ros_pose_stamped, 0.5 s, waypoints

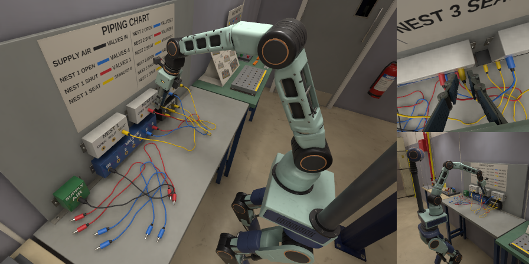R 647 -52 177, 34 0 -94, 1 -100 0, 25. Base. Camera 204 568 696, 27 -69 -67, -90 -43 8
pose: {position: {x: 0.6468, y: -0.0516, z: 0.1770}, orientation: {x: -0.985, y: -0.004, z: -0.172, w: 0.000}}
gripper: {position: 0.0247}
base: {forward: 0.0000, left: 0.0000, turn_left: 0.000}

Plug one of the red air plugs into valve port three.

pose: {position: {x: 0.6291, y: -0.0507, z: 0.1965}, orientation: {x: -0.985, y: -0.004, z: -0.171, w: 0.000}}
gripper: {position: 0.0246}
